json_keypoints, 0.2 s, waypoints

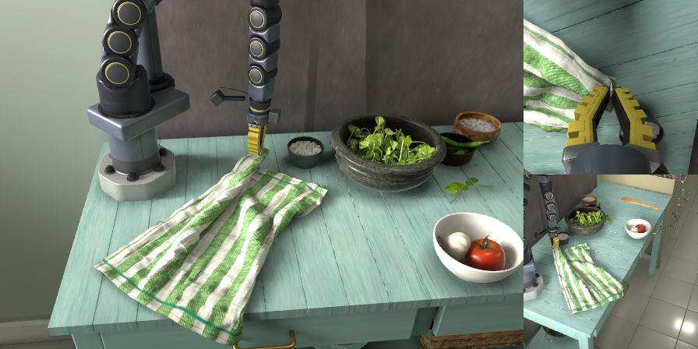R 178 193 67, -6 -6 -100, -39 92 -3, 0. Camera 792 -529 669, -52 62 -58, 77 64 0
{"arm": {"points": [184.8, 199.6, 187.0, 181.9, 183.7, 67.7, 174.2, 202.1, 67.1]}}

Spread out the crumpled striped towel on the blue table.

{"arm": {"points": [211.7, 193.1, 185.4, 212.0, 183.7, 65.4, 208.1, 203.3, 65.5]}}
